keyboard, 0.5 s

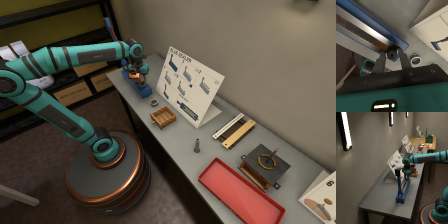R -220 612 830, 0 100 0, 99 0 -13, 36. Base. Camera 710, -7 74 67, 100 9 0

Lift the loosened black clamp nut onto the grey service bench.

> q13 x33
